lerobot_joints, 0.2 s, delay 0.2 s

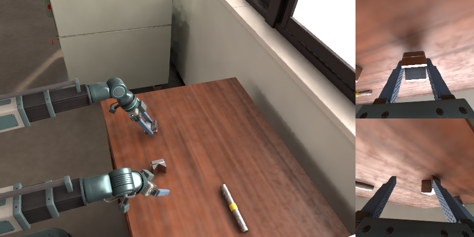R joints 0 51 51 22 -59 -39, 677 -89 905, 51 33 -79, -54 84 0, 80. L joints 6 62 104 13 -62 -26, 730 188 889, 49 -15 -86, 30 95 0, 45. Torso joints 605. Camera 511 -632 1816, 26 65 -72, 95 -32 6
{"right_j1.pos": -0.3, "right_j2.pos": 51.3, "right_j3.pos": 51.3, "right_j4.pos": 22.5, "right_j5.pos": -58.9, "right_j6.pos": -38.5, "right_grip.pos": 100, "left_j1.pos": 5.5, "left_j2.pos": 61.9, "left_j3.pos": 103.5, "left_j4.pos": 13.0, "left_j5.pos": -61.9, "left_j6.pos": -26.1, "left_grip.pos": 56, "t1.pos": 605.2}

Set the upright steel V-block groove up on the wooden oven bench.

{"right_j1.pos": -0.3, "right_j2.pos": 51.2, "right_j3.pos": 51.2, "right_j4.pos": 22.5, "right_j5.pos": -58.9, "right_j6.pos": -38.6, "right_grip.pos": 100, "left_j1.pos": 3.7, "left_j2.pos": 55.1, "left_j3.pos": 96.2, "left_j4.pos": 3.5, "left_j5.pos": -62.0, "left_j6.pos": -6.8, "left_grip.pos": 44, "t1.pos": 605.4}
